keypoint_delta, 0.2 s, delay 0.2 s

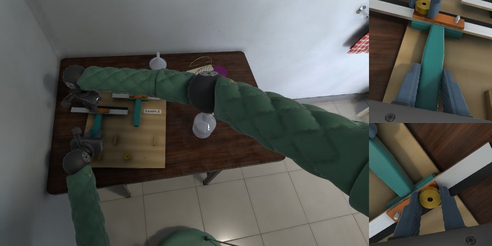R -318 855 508, 0 100 0, -93 0 38, 25. L -288 877 396, -1 57 82, 100 0 1, 28. Base. Camera 906, 11 88 47, 99 -12 0

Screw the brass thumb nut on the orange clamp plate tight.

R500500499461501499534500504 L500500500473499501529500501 B500500500
